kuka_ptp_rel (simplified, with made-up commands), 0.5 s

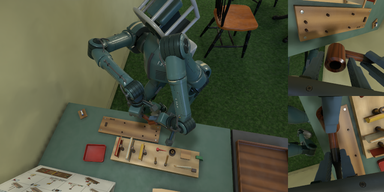R joints 114 -8 -91 82 115 -87 148, 341 142 186, -2 3 -100, 85 52 -1, 19. L joints 156 -11 142 138 65 76 -55, 302 212 155, 14 -67 -73, 41 -63 66, 50. Torso joints 252. Base. Camera 544 471 962, -31 -43 -85, -76 65 -5

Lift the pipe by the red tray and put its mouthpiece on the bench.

R: PTP_REL {A1 0.47, A2 -0.87, A3 0.62, A4 -1.21, A5 0.39, A6 -0.70, A7 -0.04}
R: GRIP(0.0)
